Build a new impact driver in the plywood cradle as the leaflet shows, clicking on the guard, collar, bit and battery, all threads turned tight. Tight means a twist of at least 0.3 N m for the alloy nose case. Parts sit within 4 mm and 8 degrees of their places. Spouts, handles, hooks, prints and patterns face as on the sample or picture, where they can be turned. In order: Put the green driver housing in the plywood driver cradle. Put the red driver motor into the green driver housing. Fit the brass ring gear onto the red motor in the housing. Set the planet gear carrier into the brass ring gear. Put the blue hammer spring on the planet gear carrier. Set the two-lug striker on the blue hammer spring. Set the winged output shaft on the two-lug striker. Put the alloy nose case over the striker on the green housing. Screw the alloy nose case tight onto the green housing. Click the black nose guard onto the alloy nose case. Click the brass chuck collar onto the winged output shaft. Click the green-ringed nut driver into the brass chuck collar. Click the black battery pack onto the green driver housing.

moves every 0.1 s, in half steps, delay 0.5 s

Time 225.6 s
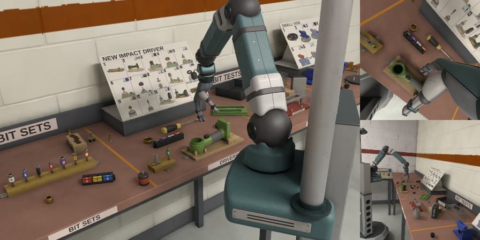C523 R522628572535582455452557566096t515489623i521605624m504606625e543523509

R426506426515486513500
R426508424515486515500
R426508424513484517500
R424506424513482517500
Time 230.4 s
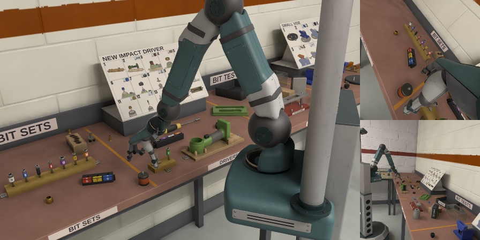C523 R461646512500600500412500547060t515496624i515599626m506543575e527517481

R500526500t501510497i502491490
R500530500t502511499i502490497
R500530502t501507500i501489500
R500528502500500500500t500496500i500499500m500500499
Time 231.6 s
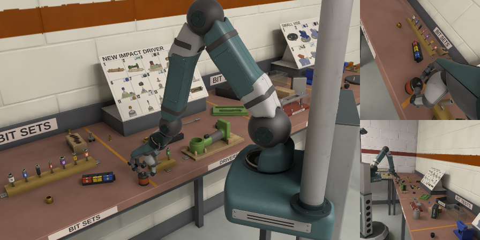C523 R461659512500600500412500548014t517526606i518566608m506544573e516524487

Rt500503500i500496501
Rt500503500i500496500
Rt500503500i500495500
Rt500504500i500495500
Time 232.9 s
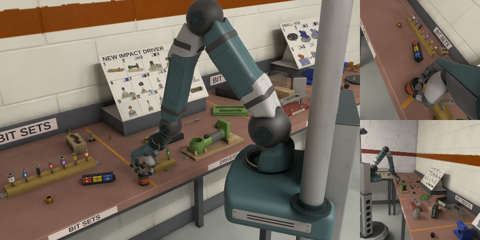C523 R461659512500600500412500548000t517535606i519554607m506543573e515524487

R500498500m500500497
R500494500m500500497
R502486500t501507497i501493497m500500497
R502476500t501504498i501496498m500500497
R500460500t501503498i501497498m500501498
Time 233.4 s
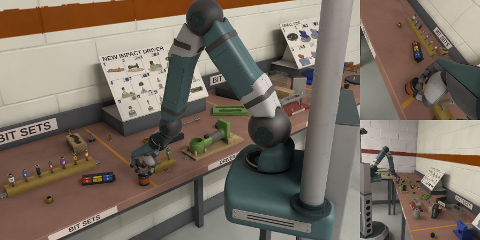C523 R461659512499600500412499548000t517536606i519553607m506544569e515524487

R500446500i501496498
R500446500t501505498i501495497m500501499
R500454500t501506497
R500474500t501507497i501494496
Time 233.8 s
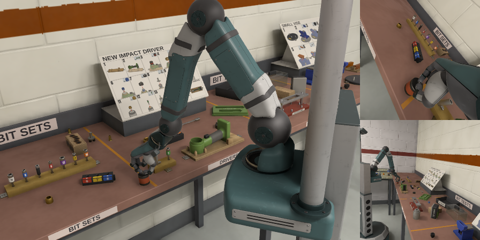C523 R461658512500600500412500548000t517536606i519553608m507544565e516523486

R500492500t501508496i501493495
Rt501509496i501492495
hold
R500496500i502491495
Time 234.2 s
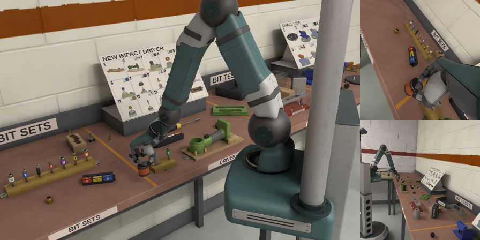C523 R461648512500600500412500548000t518535606i519553608m507545563e525518482

R500484502
R502472504
R513458511500504500500
R523450523500508500500
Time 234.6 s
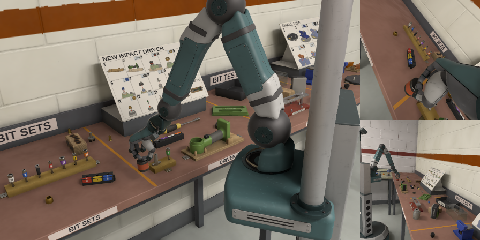C523 R461644512500600500412500548000t518536606i519553607m507545563e528516480

R542458542500516502500
R559472561500524502500
R568486572502526502500
R572496576502528502500
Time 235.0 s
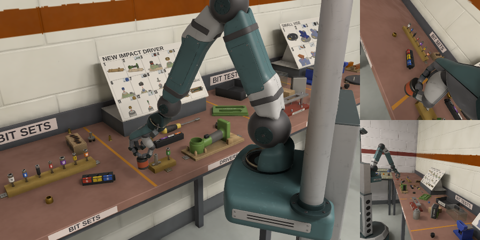C523 R461641512500600500412500548000t517536606i519553608m507545563e531515479

R572498576502530502500
R574500578502530502500
R576502578502528500500
R578502578502528500500
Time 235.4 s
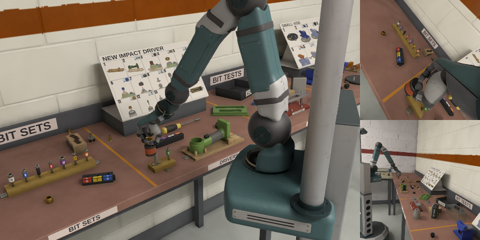C523 R469632521498600500418499558000t517536606i519553608m507545563e541512475

R578500578504528502500
R576500578504528502500
R572506572502526500500
R564514565502522500500
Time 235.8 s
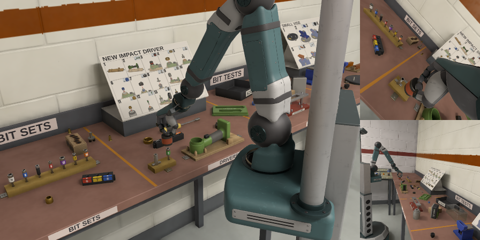C523 R484632536497600502433496574000t517536606i519553608m507545563e546511477

R549524547502516500500
R534530530502510500500
R519526517
R508520508
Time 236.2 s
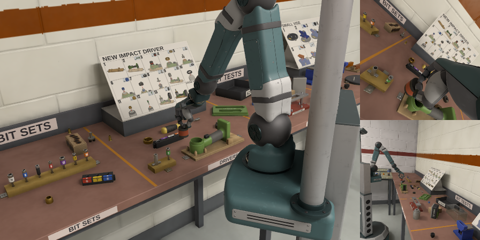C523 R499632552496600504450494586000t517536606i519553608m507545563e547512480

hold
R502502500
hold
R500500500500500500500
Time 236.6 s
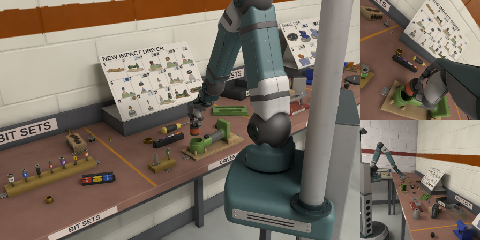C523 R509637563496600505461494592000t517536606i519553608m507545563e546514488

hold
R500506500
R502510498502502502500
R502512498
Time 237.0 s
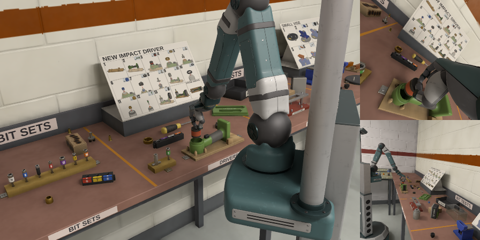C523 R510639564497600506462493592000t517536606i519553608m507545563e545515491

R502510498
R500512498
R500514500
R500518500
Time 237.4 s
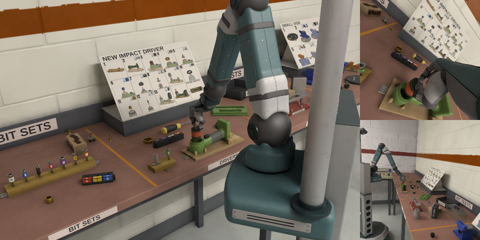C523 R510640564497600506462493592000t517536606i519553608m507545563e545515492

R500520500
R500524500
R500528500
R500528500
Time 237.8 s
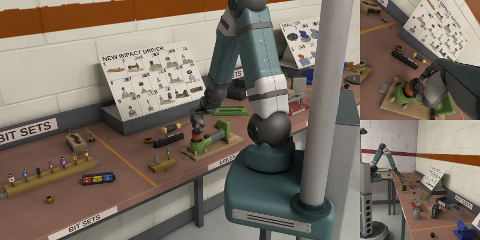C523 R510643563496600507462492592000t517536606i519553608m507545563e544516494

R500524500
R500518500
R500516498
R500510500
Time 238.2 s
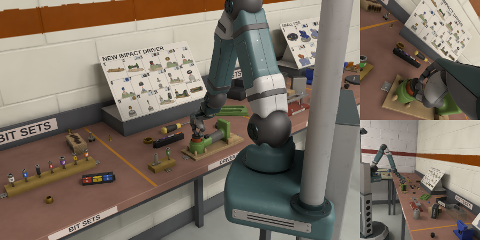C523 R510648563496600507462492592000t517536606i519553608m507545563e542518499

R500508500
hold
hold
R500500502
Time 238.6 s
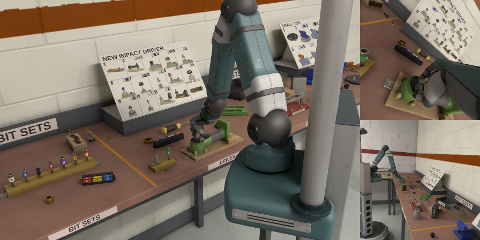C523 R510653563496600507462492592000t517536606i519553608m507545563e540521504

hold
hold
hold
Rt501508497
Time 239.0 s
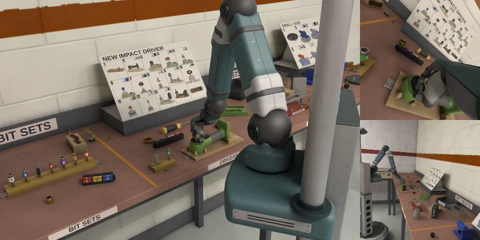C523 R510654563496600507462492592000t517536606i519553608m507545563e540522505

Rt501504499i501496498
Rt500499500i500501500
Rt500497500i500503500
Rt500495501i499504500
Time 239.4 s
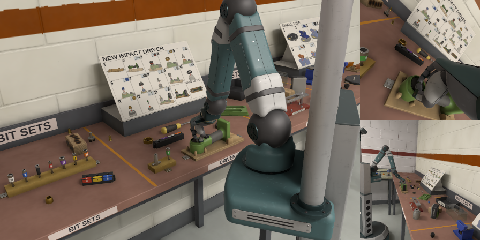C523 R510654564496600507462492592000t517536606i519553608m507545563e540522505

Rt500495500i499504499
hold
Rt500496501
Rt500496501
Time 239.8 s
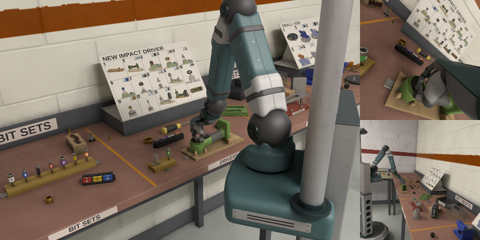C523 R510653564496600507462492592000t517535606i519554608m507545563e540522505

R500498498t500496501
R500494496t500493501i499505500m500500501
R498476498t499482501i498517500m500499505
R496456502t498481510i497526512m500499506
R482442509500496500500t499478517i498532518m500500506
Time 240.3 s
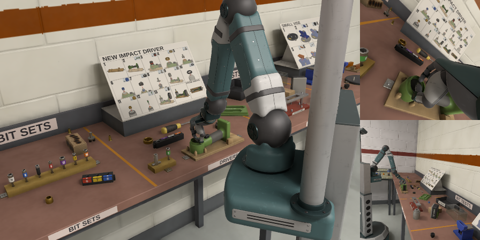C523 R510653564496600507462492592005t517532605i518559608m507545563e540521504

R465434520500494500500t497473514i499531512m500500506
R442446533498490498500t500478507m500500505
R420470542496486498500t500488501m500500504
R408488549496486498500t500495500
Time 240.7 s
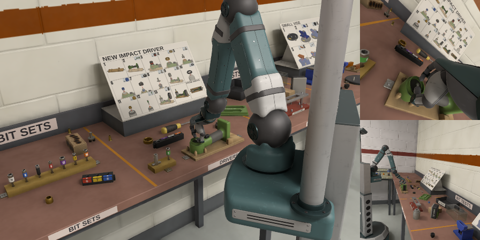C523 R510651563496600507462492592016t517524606i517565608m507544564e541520502

R405496551498486498500i500501500
R404498549498486498500
R404500549498488498500
R404502549498490498500
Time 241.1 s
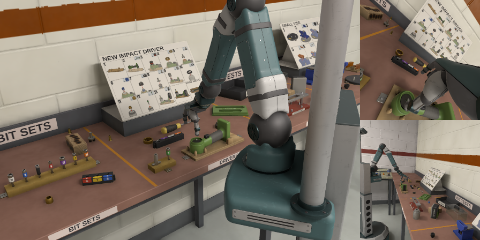C523 R503638567496600506458493590066t515492624i515603624m507544572e543516494

R406504549498490498500
R416520543500490500500
R432542534500494500500
R455554522500496500500
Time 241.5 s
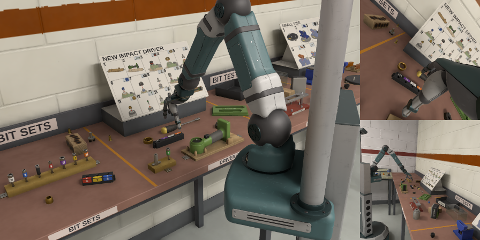C523 R483637578498600503448497586072t515488623i515606623m507544574e534522502

R479556511
R492544502
R498530500
R500516500
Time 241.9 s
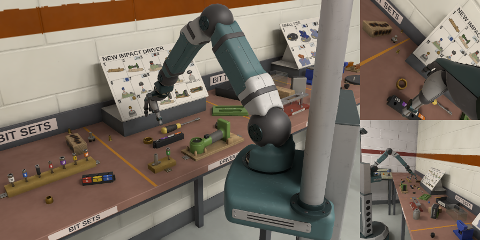C523 R463638589500600500442500581072t515488623i515606623m507544574e524531511

hold
hold
hold
hold
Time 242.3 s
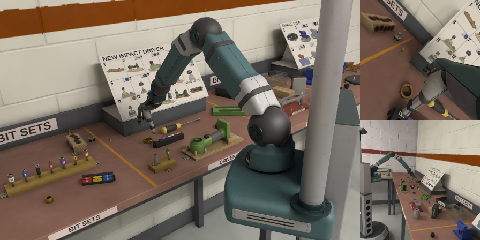C523 R457650592500600500440500580072t515488623i515606623m507544574e518540517

hold
Ri502500500m499500508
Ri504500501m498509530
Ri505500501m498537547
Ri504500500m498559540
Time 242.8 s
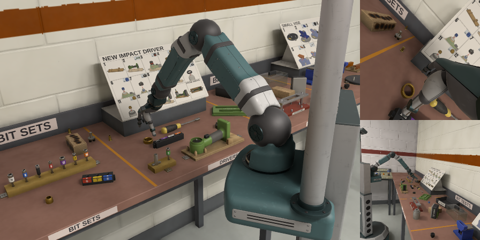C523 R457652592500600500440500580072t515488623i515606623m507544574e517541518

Rm500545521
Rm500527503
Rm500512499
hold
R500504500t501509501i501493500m500488500
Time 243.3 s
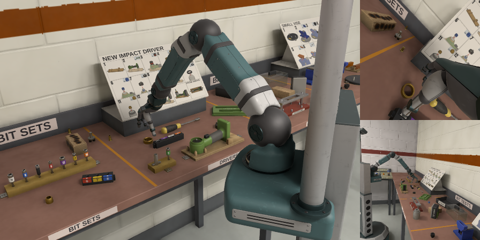C523 R457652592500600500440500580082t515488623i519606624m504563615e517541518

R500514498t500511501i501491500m500487500
R500524498t500515501i500491500m500488500
R500534500t500513500i500491499m500488500
R500538500t500513500i500490499m500495500
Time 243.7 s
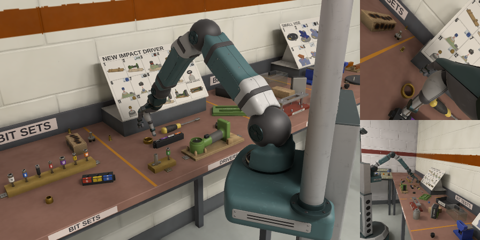C523 R457652592500600500440500580096t515488623i521602625m504604625e517541518

R500534500t500506500i500491500m500495500
R500526500t500505500m500495500
R500518500t500504500i500495500
R500512500t500504500i500495500m500495500
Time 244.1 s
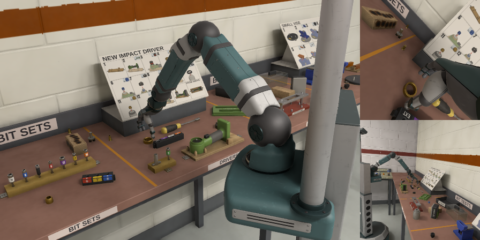C523 R457655592500600500440500580075t515501624i521592626m504591625e516543519

Rt500504500i500495500m500495500
Rt500504500i500495500m500495500
Rt500504500i500495500m500495500
Rt500504500i500495500m500495500
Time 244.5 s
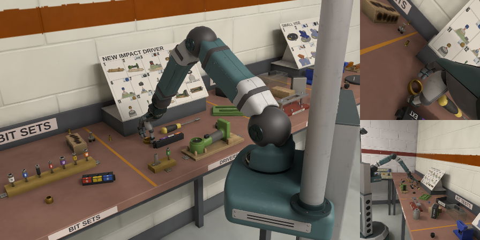C523 R457662592500600500440500580057t515511624i521582626m504583625e515547521

Rt500504500i500495500m500495500
Rt500504500i500495500m500495500
Rt500499500i500499500m500495500
Rt500501500i500499500m500499500
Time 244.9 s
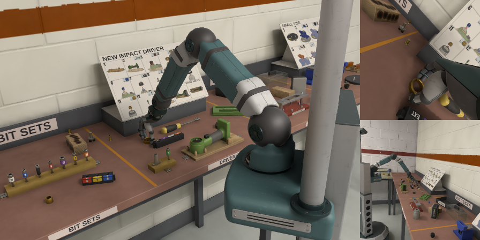C523 R457663592500600500440500580046t515515624i521576625m504577625e514548522

Rt500507499i500496499
Rt501513498i500493498m500499499
R502498500t501513498i500492498m500497499
Rt501513498m500495499
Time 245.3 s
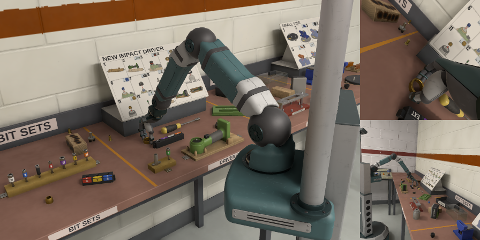C523 R457663592500600500440499580038t515518625i521571626m504571625e514548522

Ri499492499
hold
Ri499491498
Rt501513498
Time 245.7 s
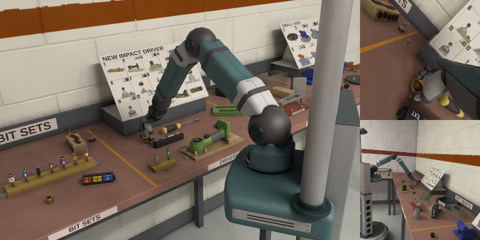C523 R457663592500600500440500580036t515519624i521570625m504571625e514548522

R498496500
R498492500
R498488498
R500482498
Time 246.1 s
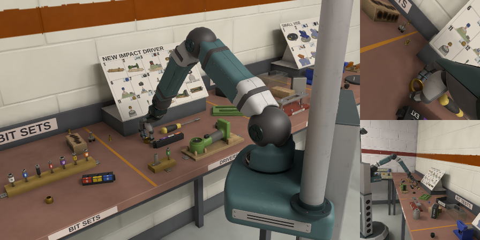C523 R457663592500600500440500580036t515520624i521570626m504571626e514547522

R500472500
R500464500500500498500
R500456500
R500454500
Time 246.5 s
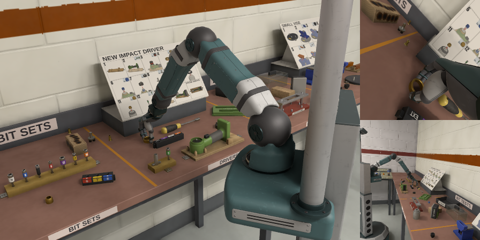C523 R457662592500600500440499580036t515519624i521570625m504570626e514547521

R500462500500500500500
R500474500
R500488500
hold
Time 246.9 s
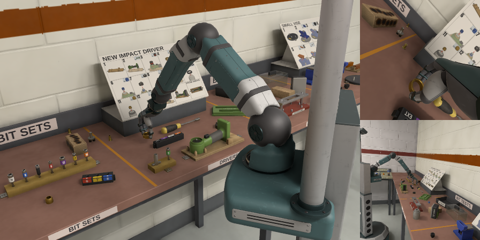C523 R457656592500600500440500580036t515519624i521570625m504570626e516544520

hold
R500486500
R504470498
R514458491
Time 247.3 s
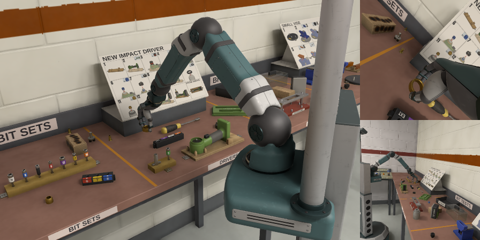C523 R457648592500600500440500580036t515519624i521570625m504570626e518540517

R529452482500502500500
R552460469500504500500
R572472460500506500500
R584486453498508498500
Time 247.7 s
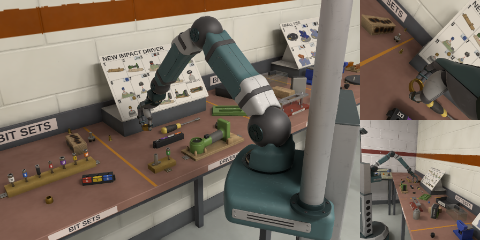C523 R457646592500600500440500580036t515519624i521570625m504570626e518539516

R588496451498508498500
R588500451500508498500
R588500451500510498500
R588500451500510498500
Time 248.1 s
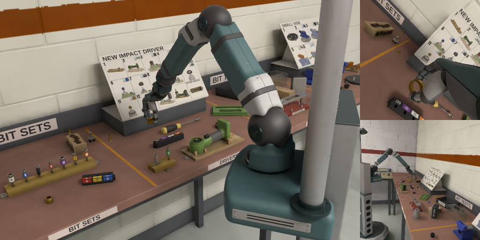C523 R465637587500600501442499581036t515519624i521570625m504570626e524531510

R588500453500510498500
R582504456498512498500
R572510462498512498500
R555520473500508498500
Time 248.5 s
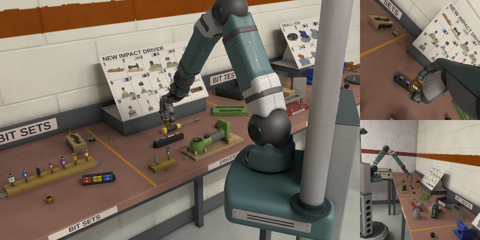C523 R482636577500600501446500584036t515519624i521570625m504570626e534522502

R537526482500506498500
R522526491
R508518498
R502508500
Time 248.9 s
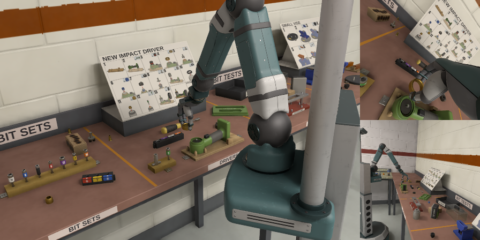C523 R502637566501600500454500589036t515519624i521570625m504570626e542516493

hold
hold
hold
R500506502
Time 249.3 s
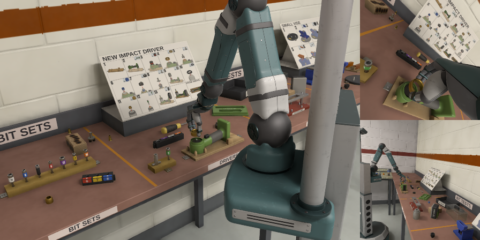C523 R509642562501600500458500591036t515519624i521570625m504570626e544515493

R500510502502500500500
R500512502
R500514500502500502500
R500512500
R500510500
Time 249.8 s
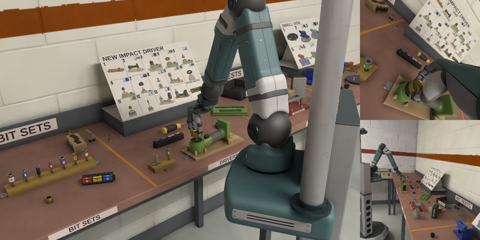C523 R509642562501600500458501591036t515519624i521570625m504570626e544516493

R500512502
R500514500
R502514500500500500500
R502510500
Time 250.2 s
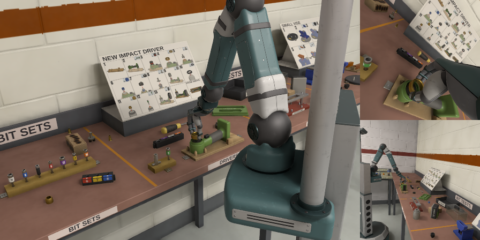C523 R509645562501600501458499591036t515519624i521570625m504570626e543517496

hold
hold
R500500502500500500500
hold
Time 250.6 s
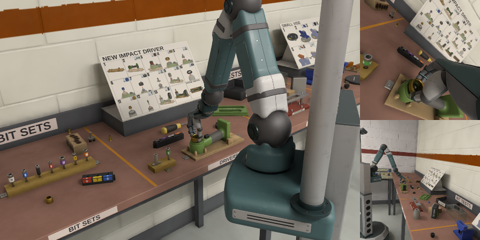C523 R509648563501600502458499591036t515519624i521570625m504570626e542518499

hold
Rt500514497m500496498
hold
R500500500
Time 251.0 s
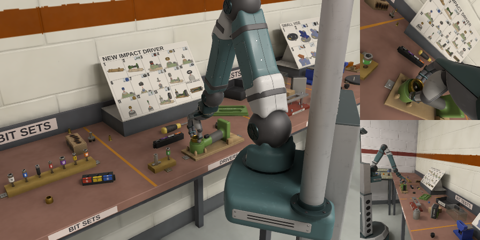C523 R509648563501600502458498591036t515519624i521569625m504570625e541519499

hold
hold
hold
Rt501511498i500494499m500496499
